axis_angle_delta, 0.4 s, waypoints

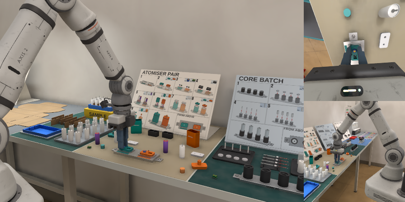R 531 62 832, 0 -1 -100, 95 30 0, 17. Base. Camera -61 -696 1208, 68 70 -21, 72 -70 0

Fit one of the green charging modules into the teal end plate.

position: -0.2 0.3 2.2; rotation: 0.47 0.00 0.88 0.3; gripper: 2.0
